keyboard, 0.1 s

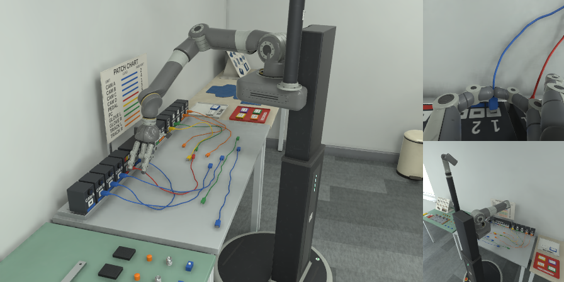R -275 779 1559, -8 99 -12, -24 -14 -96, 0, tips 0 -12 157, 30 111 168, 0 9 159, -30 112 166. Base. Camera 820, 0 40 92, 100 -1 0

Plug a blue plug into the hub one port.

> a1 w1
